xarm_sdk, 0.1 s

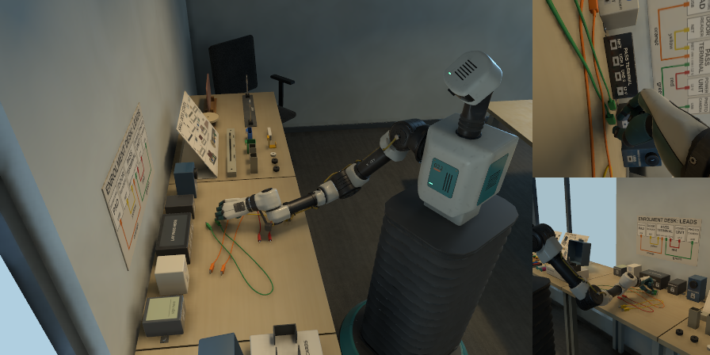R 545 -584 30, 23 -70 -67, 95 2 31, 4, tips 15 33 124, 16 60 125, 6 44 74, -10 40 66, -21 39 60. Base. Camera 1054 489 1048, -46 -68 -58, -82 57 -1
arm.set_servo_cartesian([545.3, -584.3, 30.4, 155.3, 42.3, 73.8])
arm.set_gripper_position(36)
arm.move_thumb(14.9, 32.8, 124.1)
arm.move_index(15.6, 60.2, 125.1)
arm.move_middle(6.1, 43.6, 74.2)
arm.move_ring(-9.7, 40.2, 66.2)
arm.move_little(-21.2, 39.3, 59.5)
base.move(0.0, 0.0, 0.0)

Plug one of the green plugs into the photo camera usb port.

arm.set_servo_cartesian([545.4, -583.5, 23.5, 154.9, 42.1, 73.5])
arm.move_thumb(14.4, 32.8, 124.2)
arm.move_index(15.2, 60.6, 125.0)
arm.move_middle(6.1, 43.3, 73.4)
arm.move_ring(-10.0, 40.2, 66.0)
arm.move_little(-20.8, 39.3, 59.0)
base.move(0.0, -0.1, 0.0)
